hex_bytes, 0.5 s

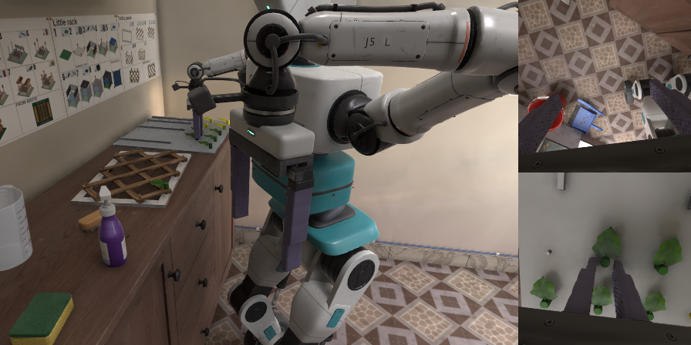R -233 497 1427, 0 100 0, 14 0 99, 23. L 17 291 429, 0 100 0, -50 0 87, 128. Base. Camera 529, 2 42 91, 100 -4 0

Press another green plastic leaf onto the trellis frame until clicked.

8007FF84D800800800FFD800800800800800800000800800800
